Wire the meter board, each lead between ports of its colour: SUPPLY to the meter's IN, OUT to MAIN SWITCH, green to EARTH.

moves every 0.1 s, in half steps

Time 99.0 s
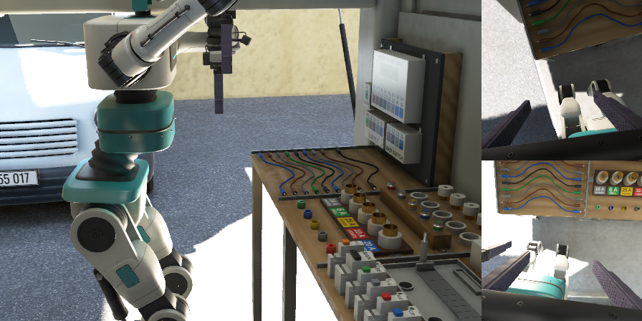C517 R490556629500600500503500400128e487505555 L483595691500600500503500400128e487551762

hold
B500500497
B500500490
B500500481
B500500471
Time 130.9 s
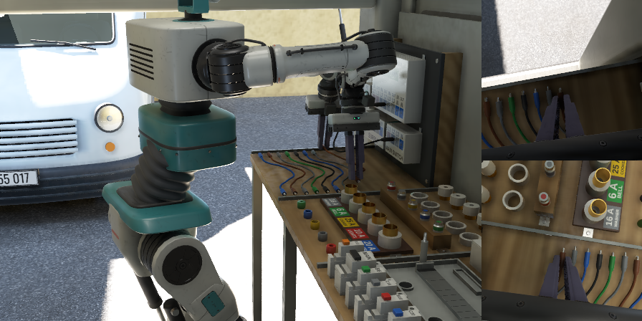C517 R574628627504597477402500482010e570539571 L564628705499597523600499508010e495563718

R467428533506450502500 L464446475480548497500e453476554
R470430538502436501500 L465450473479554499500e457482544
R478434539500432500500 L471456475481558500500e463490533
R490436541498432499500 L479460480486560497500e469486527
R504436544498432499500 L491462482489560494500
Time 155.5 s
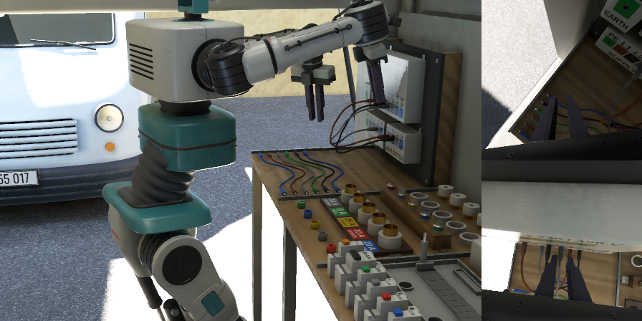C517 R596583663526595519510517402018e567525577 L558607703512597519584500446018e486556728

R452502445494536500500e497472473 L482528509501450498500
R444518429491558501500e495474479 L485528507501454496500
R440532424490566503500e495482490 L485526507503460497500
R442546424490568503500 L487526506503466499500
R446554430492570504500 L492524506501470498500
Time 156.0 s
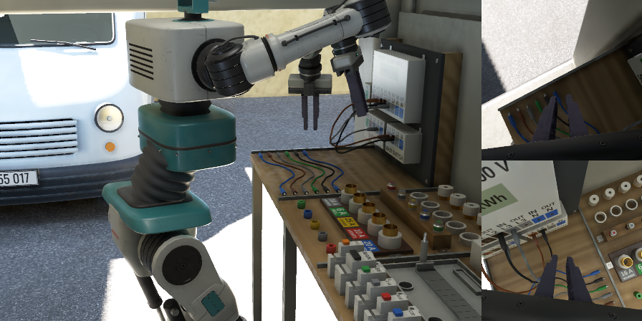C517 R581591644529595496456510411018e566519572 L554615705506597524599498483018e486561727

R449556435492570506500 L492524504501474498500e500500500
R449558440494570506500 L492524504502476501500e504488499
R450564442494570506500 L492524504502478501500e505494498
R455572448495570507500 L491524501504480501500
R456580457498568506500 L491526501504480501500
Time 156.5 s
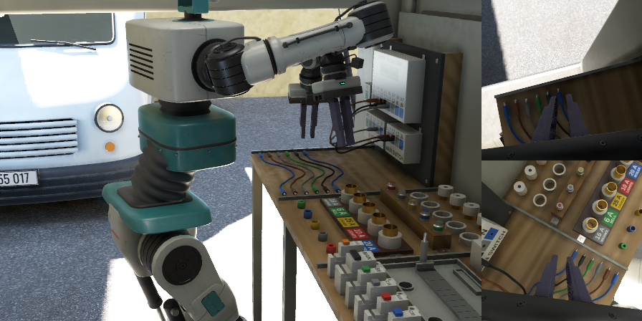C517 R568607629516596477413503451018e568525572 L552621706501596527600499503018e487561726

R464586464499560504500 L494530500501484503500
R470588470499546504500 L496532499501488503500
R483574483501526503500 L498530499
R492552493501510503500e503522503 L497522501500498500500
R497526497 L497512501
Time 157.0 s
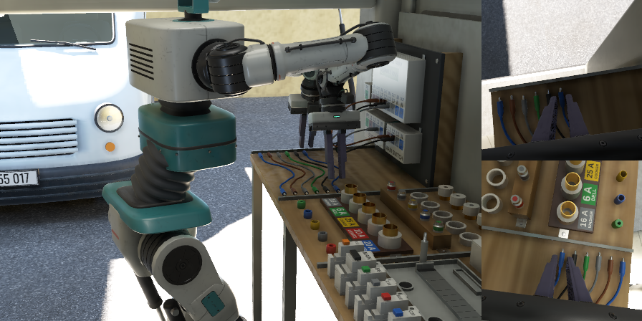C517 R562628622504596473401500485018e570536572 L551629706496596528599500513018e488565724

R500508500 L500504500
hold
hold
R499510502501500498500 L500510500500498500500
R499520502501502498500 L498520499500496500500
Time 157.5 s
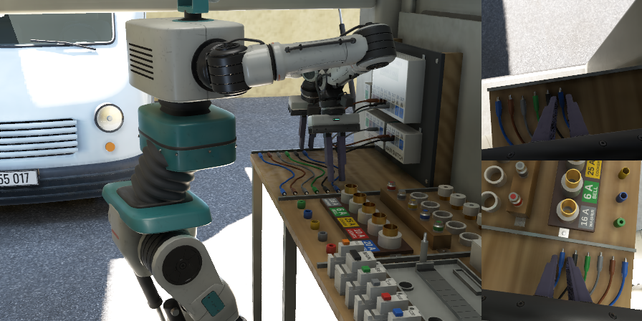C517 R562631623504596473401500485018e570536572 L551631706496596527599500514018e488566724

R500526500 L498526499
R500524500 L500524500
R500518500 L502518501
R500512500 L500512500
L500506500
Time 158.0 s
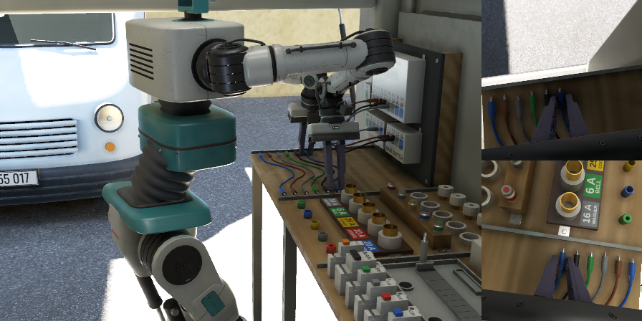C517 R562635623504596473401500486018e570540573 L551635706496596527599500515018e488568723

hold
hold
R500502500500500500482 L500502500500500500482
R500504500
hold
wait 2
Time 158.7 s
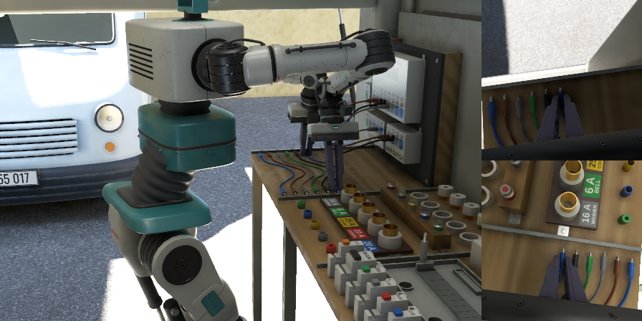C517 R561635622504596473401500486010e570540573 L551635706496596528599500515011e488568723

hold
R504504501
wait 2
R504486508504500499500 L500484494496500501500
R502466513506498500500 L501462485492502499500
R500448513508486501500 L504432478486514497500e497468514
R502440511508474501500 L506412472482528498500e493458519
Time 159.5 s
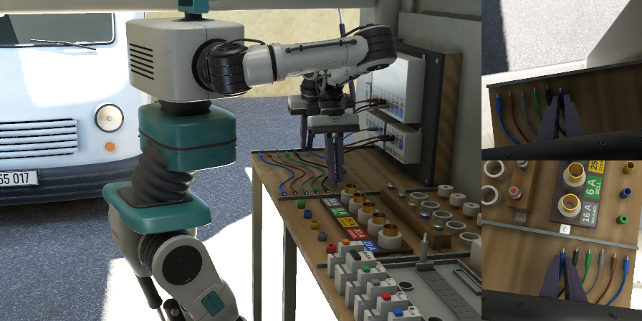C517 R562629625505597477402501481010e570536571 L551627703498598522599499510010e487565725

R505440515506460502500 L509402467478546496500e491460518
R508446513502448501500 L513402464478560496500e495460513
R509454512500442500500 L516410467482566496500e499462508
R512464508500442500500 L520422469487568493500e503466503
R514470507498442499500 L523432470493570489500
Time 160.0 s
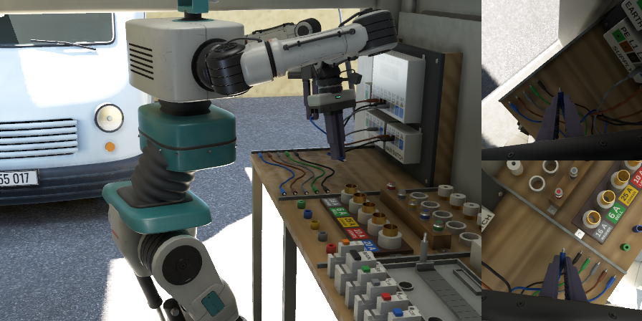C517 R564615628514598485422501438010e569529567 L555602694509600502590493456010e486554729

R516472510499442497500 L530438468496570486500
R517470512499440496500 L545446463500568483500
R521468514499438496500 L561454458503566480500
R523470514499436496500 L572464460504564478500
R521472514500436494500e497484473 L580470465502562477500
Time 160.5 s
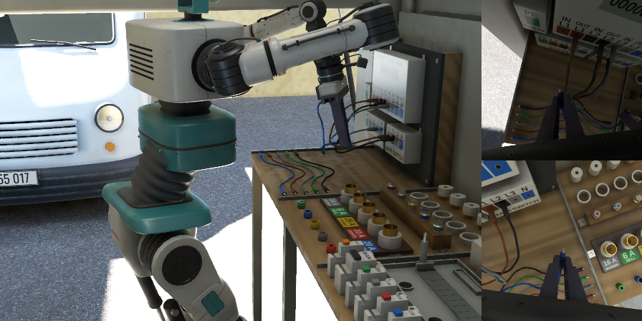C517 R569607631524597495470503405010e569525563 L569588683524597492543482411010e492549724

R524474515502448494500 L583470474504550482500
R526478516501462496500 L580474484506536489500
R531482515503474499500 L566508494506520494500
R531486513501482498500 L551548501
R526490511501488498500 L536568500
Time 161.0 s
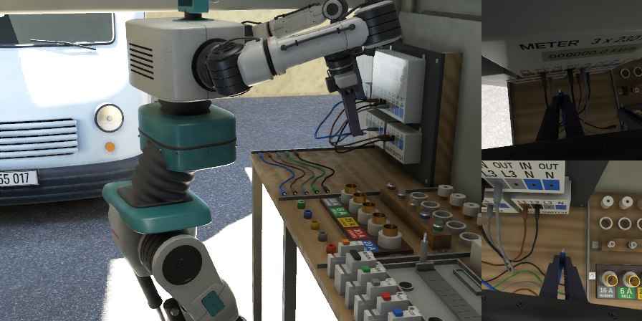C517 R577601635527596505504504400010e568524558 L588587680529595488513483402010e501547713

R522492510501488498500 L525572494
R525492507501490498500 L520572490
R529494508503492499500 L518570491e504528489
R530496506502494501500 L513562492e503522491
R527498503500496500500 L509550493
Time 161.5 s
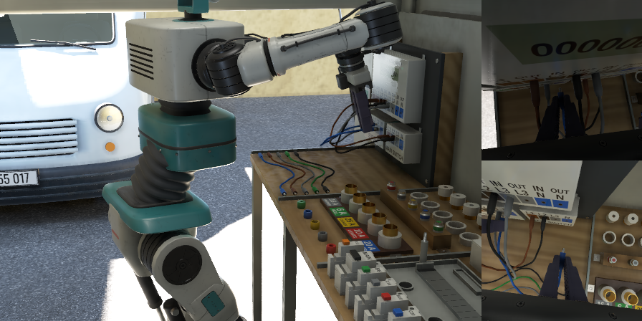C517 R584599637527596509513505401010e568525557 L594607678530595488514483402010e503555709

R516500503 L504528495
R506500502
hold
hold
L504500501
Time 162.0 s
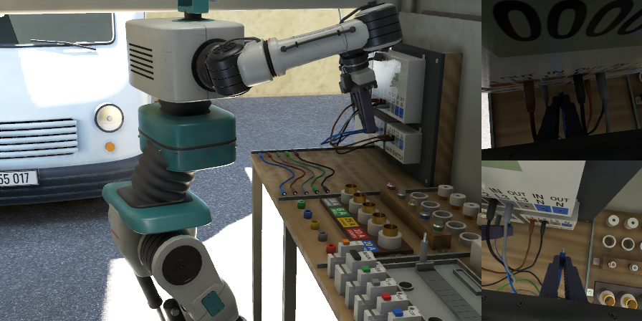C517 R586599638527596509514505401010e568525557 L594610677530595488514483402010e504557708

L510502501
L515500501
L516500502
L516500503
L518498502
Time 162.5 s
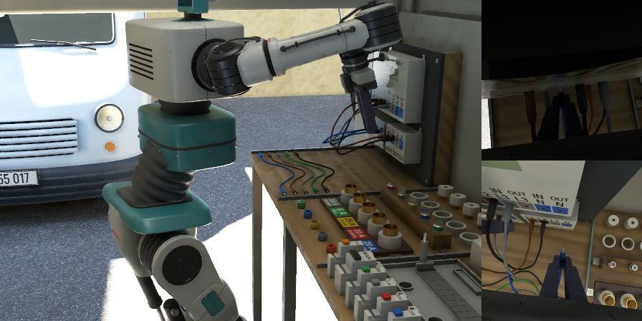C517 R586599638527596509514505401010e568525557 L597611677528595488514483402010e506556704

L524498504
L528500504
L534500506
L532500505500500494500
L520500503
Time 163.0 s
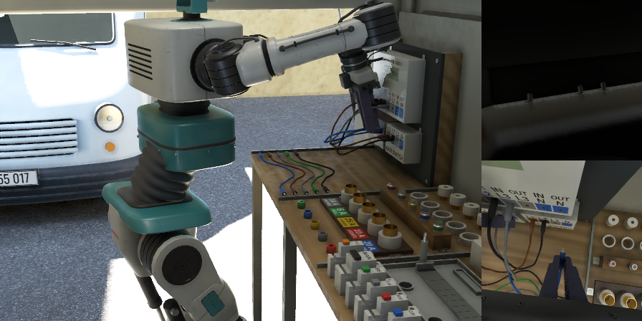C517 R585598638528596509514505401010e568525557 L599611678525596487514483402010e509554699

L508500501
L502500501
L496500499
hold
L496498499
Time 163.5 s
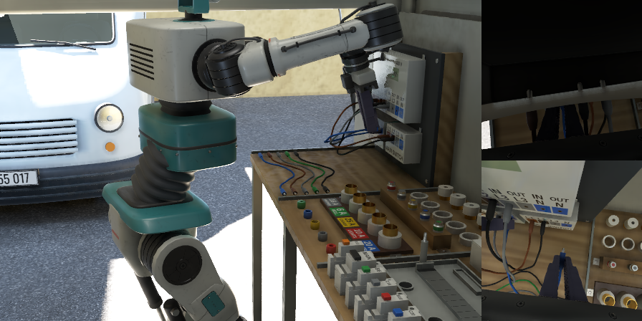C517 R586599638527596509514505401010e569525557 L599611678530595488513483402010e506556704

hold
hold
L498498499500500500510
L500498500500500500505
hold
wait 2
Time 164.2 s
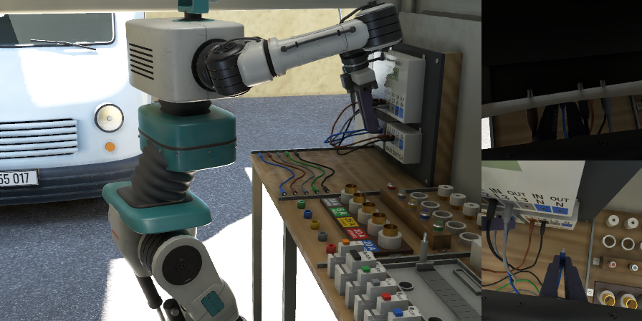C517 R586599638527596509514505401010e568525557 L599611678530595487513483402015e506556704

hold
hold
R500494500 L489480502499500502500
R499488502 L477456505
R501482504 L472440507
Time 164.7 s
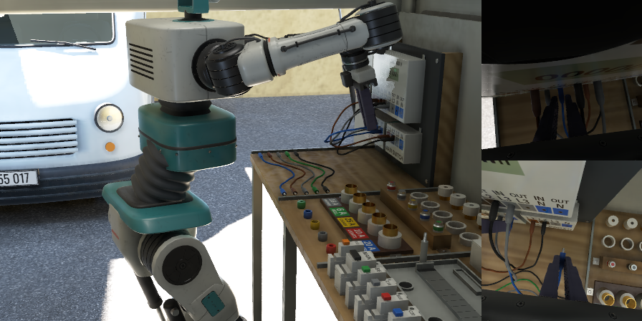C517 R586598638527596509514505401010e568525557 L596606678529595487513483402015e505554706

R502482507 L471434509499500502500
R503486510 L473432510e493462519
R504488512502500501500e499496508 L474430508e493458514
R504484512e497492508 L471432509499500502500
R504482512 L466444513499498502500
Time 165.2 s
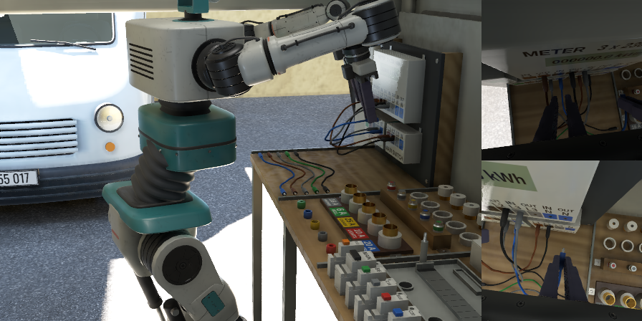C517 R587593641527596510514506401010e568523559 L588585681528595487514482403015e502545712

R507484517 L453476526503488492500
R507486524502500501500 L441510534505478485500
R511486529 L428530553510468489500
R518488532503500499500 L419538573515458501500
R522492527504500499500 L419548573512456513500
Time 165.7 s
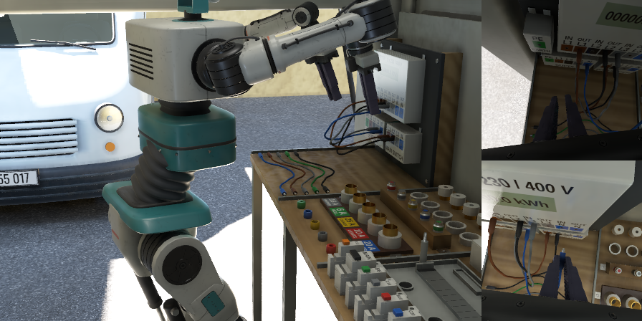C517 R590589648527596511514507401010e567522565 L569590695535593505540490409015e486550729

R524494521 L426558559505460521500
R527498514 L437556539501466522500e483510511
R525502509 L452546521498472518500
R520502505 L464536504499478515500
R518502502 L470534494500482511500
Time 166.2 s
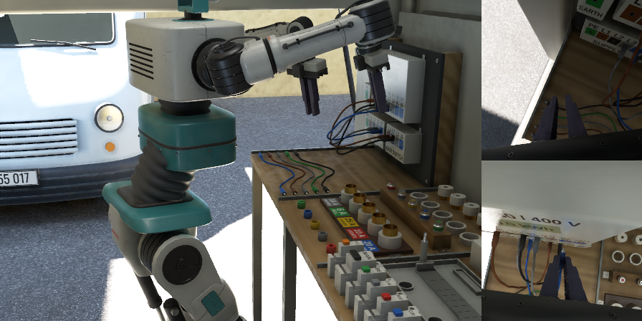C517 R596589651526596512514508401010e568523569 L555603702517598513565499424015e481553732

R513502500 L482522491501488504500
R506500500 L493510495499494502500
hold
hold
hold
R502502501
